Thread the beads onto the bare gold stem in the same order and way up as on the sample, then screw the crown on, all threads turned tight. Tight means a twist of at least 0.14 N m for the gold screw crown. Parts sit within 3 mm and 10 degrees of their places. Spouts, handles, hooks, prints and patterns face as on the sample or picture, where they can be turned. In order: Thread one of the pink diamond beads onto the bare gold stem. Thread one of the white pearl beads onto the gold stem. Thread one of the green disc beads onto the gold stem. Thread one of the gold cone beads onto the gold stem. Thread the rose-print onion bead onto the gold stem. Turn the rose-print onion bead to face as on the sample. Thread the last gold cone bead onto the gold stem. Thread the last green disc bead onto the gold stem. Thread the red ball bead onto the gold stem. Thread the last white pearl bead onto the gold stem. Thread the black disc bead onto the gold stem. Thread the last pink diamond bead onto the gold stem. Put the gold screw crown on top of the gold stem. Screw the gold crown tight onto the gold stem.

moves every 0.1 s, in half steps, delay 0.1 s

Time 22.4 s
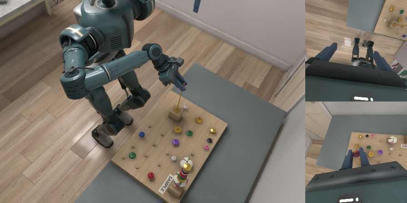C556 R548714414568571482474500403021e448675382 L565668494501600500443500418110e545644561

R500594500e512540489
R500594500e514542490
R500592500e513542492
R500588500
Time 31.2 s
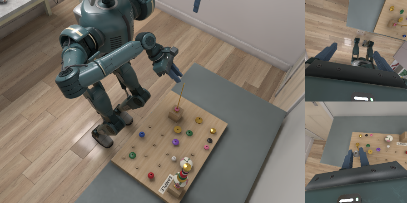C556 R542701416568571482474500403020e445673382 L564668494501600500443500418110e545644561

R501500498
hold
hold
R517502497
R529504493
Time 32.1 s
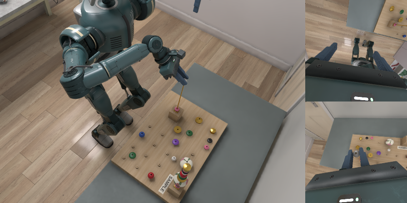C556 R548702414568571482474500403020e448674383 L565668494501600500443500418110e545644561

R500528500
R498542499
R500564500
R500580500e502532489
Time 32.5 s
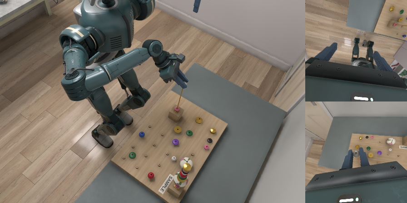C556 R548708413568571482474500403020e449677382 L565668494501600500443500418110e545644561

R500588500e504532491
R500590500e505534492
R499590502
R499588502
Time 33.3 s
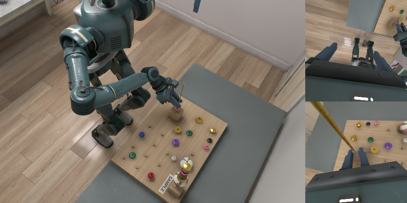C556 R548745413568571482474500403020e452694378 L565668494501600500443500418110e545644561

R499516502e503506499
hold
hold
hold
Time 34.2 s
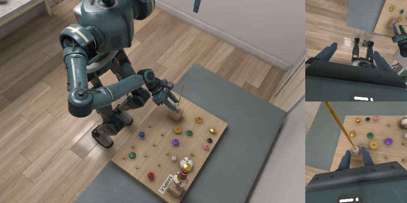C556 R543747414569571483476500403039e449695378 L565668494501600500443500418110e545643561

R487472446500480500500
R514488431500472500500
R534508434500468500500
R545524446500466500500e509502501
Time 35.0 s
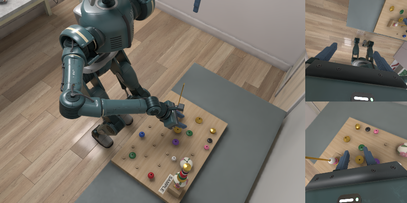C556 R555752394570571512517500401043e442696376 L565668494501600500443500418110e545644561

R548552493500474500500
R534536496500482500500
R518518498498490499500
hold
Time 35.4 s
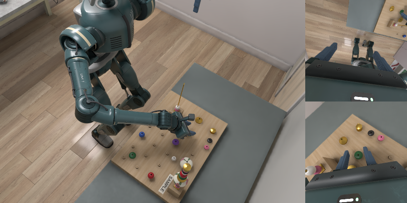C556 R564761392567571524534500406043e453706378 L565668494501600500443500418110e545644561

R500500500
hold
hold
R500520500
R501538498
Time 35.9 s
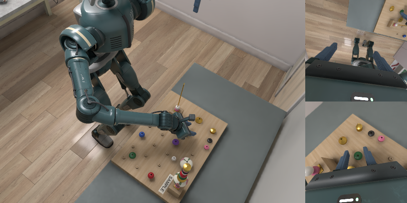C556 R564762392567571524534500406043e454707379 L565668494501600500443500418110e545644561

R500538500
R500524500
R500512500
hold
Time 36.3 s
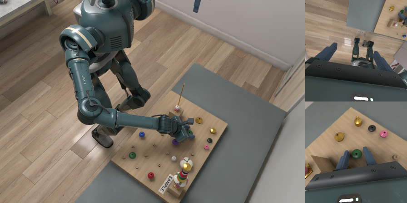C556 R564769392567571524534500406043e455711379 L565668494501600500443500418110e545644561

hold
R500500500500500500497
hold
R500500500500500500497
hold
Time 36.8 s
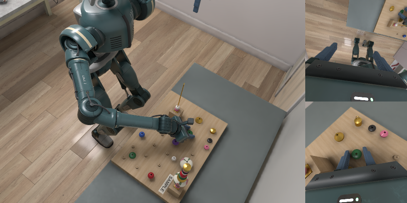C556 R564769392567571524534500406040e455711379 L565668494501600500443500418110e545644561

R500500500500500500497
hold
R500500500500500500497
hold
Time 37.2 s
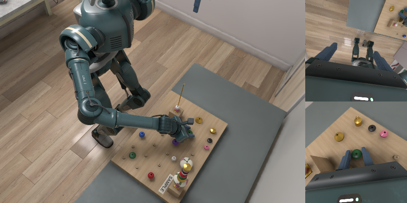C556 R564769392567571524534500406034e455711379 L565668494501600500443500418110e545644561

R500500500500500500497
hold
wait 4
R500480500
R497456501
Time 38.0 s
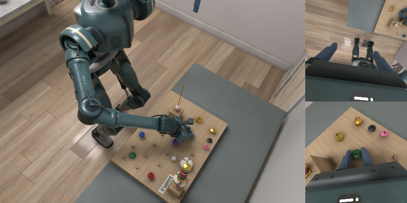C556 R564769392566571524535500406031e455711379 L565668494501600500443500418110e545644561

R488436500500508500500
R477428502502514501500
R463422505500522500500
R454418508500528500500e449430493
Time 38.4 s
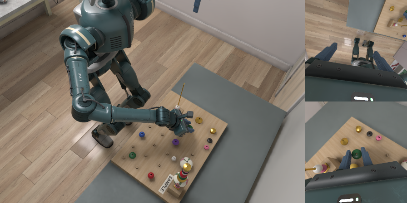C556 R561754392568571519527500404031e451704378 L565668494501600500443500418110e545644561

R451418513502530501500e451432499
R450420518502530501500
R450422522502528501500
R451424528502528501500
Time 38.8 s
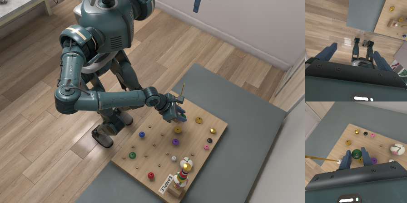C556 R550737395571570503505500400031e439690377 L565668494501600500443500418110e545644561

R452426533502528501500
R454426537501526503500
R459426540499524502500e490456512
R469424544500522500500e501450517
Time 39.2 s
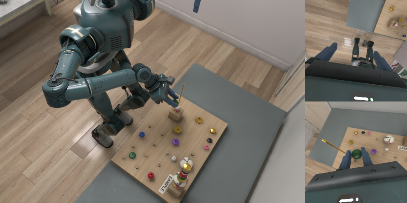C556 R539720402570571489485500401031e432682378 L564668494501600500443500418110e545644561

R492424549502518501500e522444521
R513428549502510501500
R527446539
R529466526
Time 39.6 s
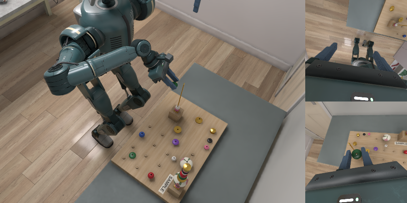C556 R538704413569570481474500403031e436671383 L565668494501600500443500418110e545644561

R517482514500498500500
R507494504
hold
hold
hold
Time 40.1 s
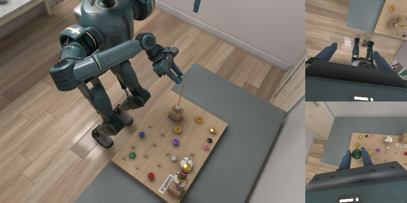C556 R542701415568571482475500403031e441667385 L564668494501600500443500418110e545644561

R515502495
R529502493
R533506493
R528508494
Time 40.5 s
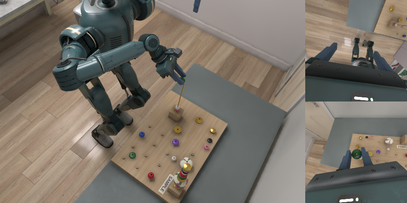C556 R546701414568571482475500403031e443667385 L565668494501600500443500418110e545644561

R515510495
R504514498
R500522500
R500530500
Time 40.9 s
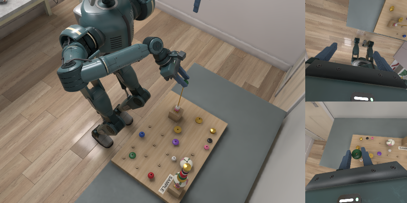C556 R548704414569571482475500403031e446668385 L564668494501600500443500418110e545644561

R500548500e503510495
R500566500
R498580499
R498586499
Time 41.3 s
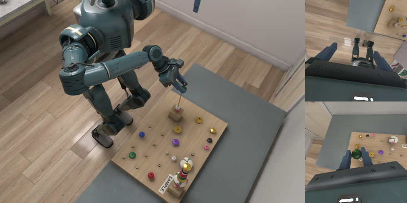C556 R549716414569570482475500403031e447671384 L564668494501600500443500418110e545644561

R500588500e515534491
R500588500e517534492
R499584502e517538492
R499574502e516536494
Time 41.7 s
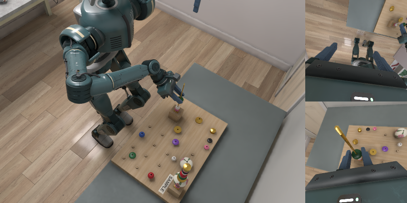C556 R549735413569570482475500403031e450679381 L565668494501600500443500418110e545644561

R500554500
R500534500500500500510
R498516499
hold
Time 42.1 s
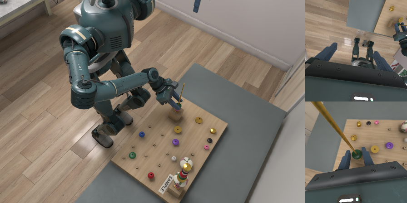C556 R549746413569570482475500403039e453686380 L565668494501600500443500418110e545644561

hold
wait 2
R482492505
R464484508500500500506
R454480497500494500500
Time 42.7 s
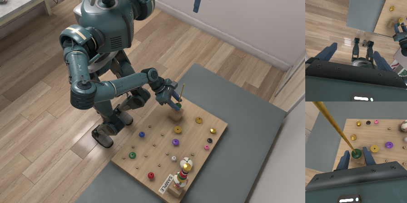C556 R547745414569570482475500403041e452686380 L565668494501600500443500418110e545644561

R457486479500488500500
R481504452500480500500e434504491
R507520431500474500500
R522532426500470500500
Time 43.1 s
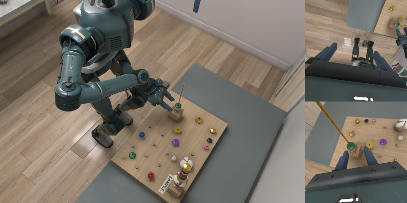C556 R539743409570570488483500401047e439686378 L564668494501600500443500418110e545644561

R528542435500468500500
R533554453500470500500
R537564472498472499500
R531556489498478499500
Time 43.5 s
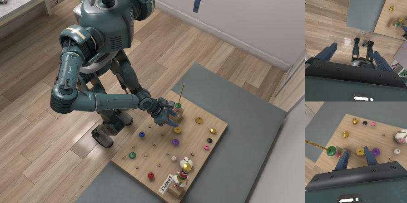C556 R545752395570571505506501400047e437689377 L564668494501600500443500418110e545644561

R521540501498486499500
R511520505
hold
R500500500
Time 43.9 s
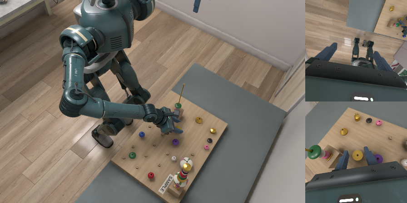C556 R550761394570570512518500402047e444694377 L565668494501600500443500418110e545644561

Re502492501
hold
hold
hold
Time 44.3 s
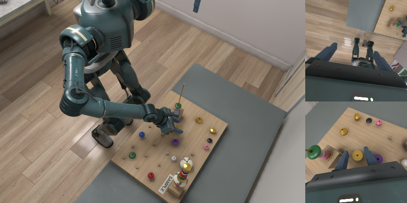C556 R550761394570570512517500402047e444693377 L564668494501600500443500418110e545644561

hold
R500520500
R499538502
R499538502
R500526500
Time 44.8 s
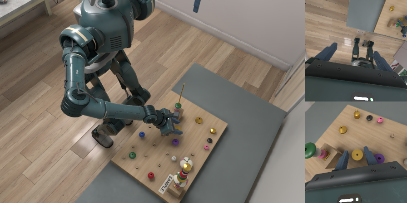C556 R550766394570570512517500402047e445695377 L565668494501600500443500418110e545644561

R500514500e503512499
Re498510499
hold
R500500500500498500497
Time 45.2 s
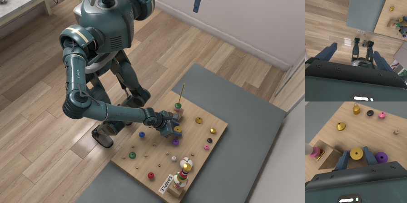C556 R550769395570570512517500402047e446697377 L565668494501600500443500418110e545644561

hold
hold
R500498500500502500497
hold
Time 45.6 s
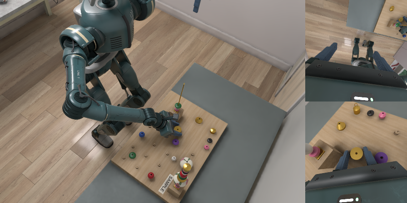C556 R550769395570570513518500402044e446697377 L565668494501600500443500418110e545644561

R500500500500500500497
hold
R500500500500500500497
hold
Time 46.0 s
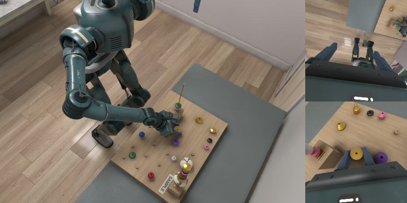C556 R550769395570570512518500402038e446697377 L565668494501600500443500418110e545644561

R500500500500500500497
hold
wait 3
R500478500
R498454499
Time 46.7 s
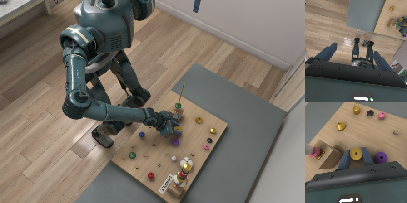C556 R550769395570570512518500402035e446697377 L565668494501600500443500418110e545644561

R488434500500506500500
R476424501501514503500
R466414504500520500500
R462412511500522500500e450462503
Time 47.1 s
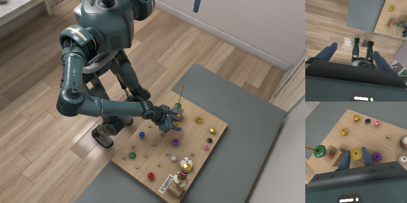C556 R548756394570571509512500401035e440691377 L565668494501600500443500418110e545644561

R464410519500520500500e460462507
R470410528500518500500e470462509
R479414539502516501500
R488414545502514501500
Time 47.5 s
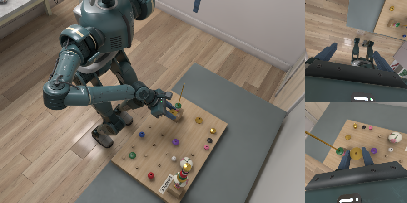C556 R540736398571570498497500400035e430683378 L564668494501600500443500418110e545644561

R492416549499512502500
R498416551499510502500e516446520
R504414548500512500500e523440527
R509414542500516500500e526442529
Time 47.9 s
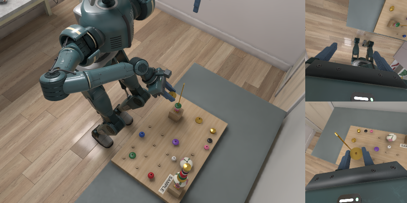C556 R537717409570571491487500401035e432674381 L565668494501600500443500418110e545644561

R512430529500516500500e527452527
R513448516500514500500e522464521
R508472505e513480513
R503490502
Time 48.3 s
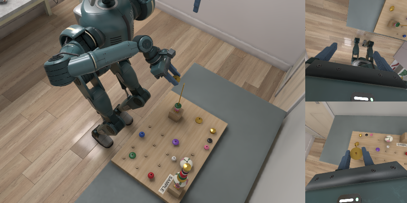C556 R540702416569571482476500403035e437663387 L565668494501600500443500418110e545644561

hold
hold
hold
R516502494
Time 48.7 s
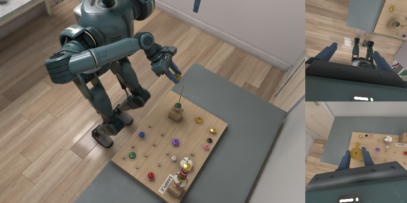C556 R540701416568571482475500403035e438662388 L565668494501600500443500418110e545644561

R534504489
R538506489
R532508492
R518512495
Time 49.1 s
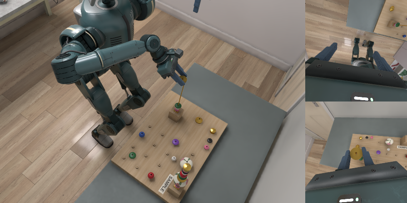C556 R546701414568571482475500403035e442662388 L565668494501600500443500418110e545644561

R504516498
R500526500
R500538500
R500564500
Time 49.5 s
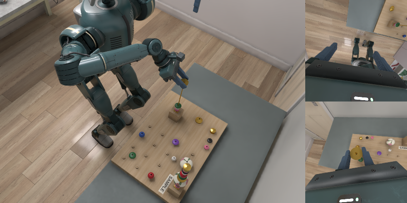C556 R548706414569571482475500403035e444664387 L564668494501600500443500418110e545644561

R500584500e514522490
R500596500e520524491
R502598501
R502596501502502501500
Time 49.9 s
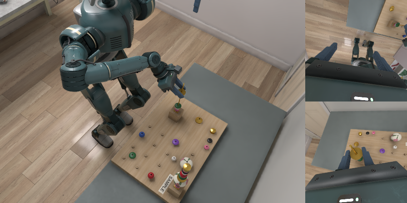C556 R548725413569570482475500403035e447668385 L564668494501600500443500418110e545644561

R500590500
R500566500500500500500
R500540500500500500510e511516498
R500518500
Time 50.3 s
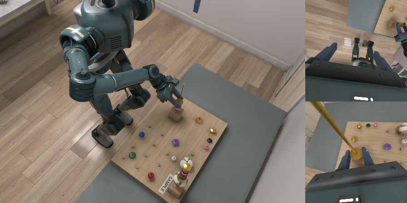C556 R549742413568571482474500403035e453678383 L565668494501600500443500418110e545644561

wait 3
R500500500
hold
hold
R477490506
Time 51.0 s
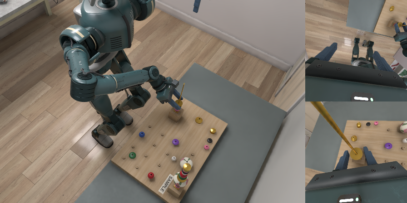C556 R549743413568571482474500403045e454678383 L565668494501600500443500418110e545644561

R452480507500500500521
R444474487
R451478458500502500500e427498488
R474490426500504500500e431504488
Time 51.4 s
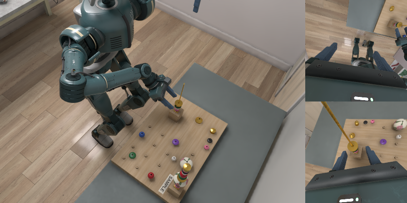C556 R539739412568571482474500403062e445678381 L564668494501600500443500418110e545644561

R498502403500504500500e451514492
R518514395500504500500e472530489
R529524397500504500500e493538488
R536534404e514530493
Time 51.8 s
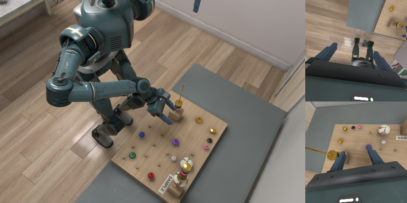C556 R540740391568571480471501404066e434681379 L564668494501600500443500418110e545644561

R544540411498502499500e531520496
R545540412498504499500
R543540409
R540538406500504500500
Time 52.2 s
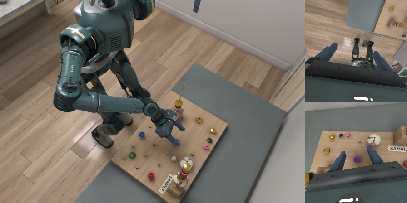C556 R549748371567571478469500405066e439687377 L565668494501600500443500418110e545644561

R536536409500504500500
R529528426498504499500
R521520447
R511510472
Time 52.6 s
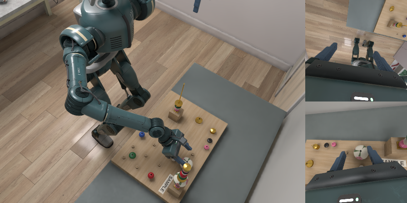C556 R556756353567571477467500406066e448692378 L565668494501600500443500418110e545644561

R505502492
hold
hold
R500500500
hold
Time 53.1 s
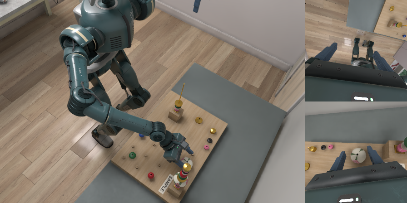C556 R557756351567571476467500406066e450694378 L565668494501600500443500418110e545644561

hold
R500514500e503498502
R500530500
R500536500
R500536500
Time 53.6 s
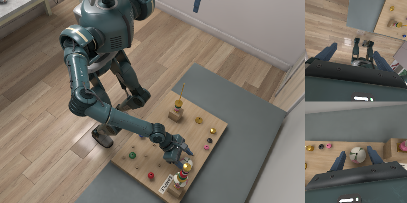C556 R557760351567571476467500406066e451695378 L565668494501600500443500418110e545644561

R500528500
R500518500
R500510500
hold
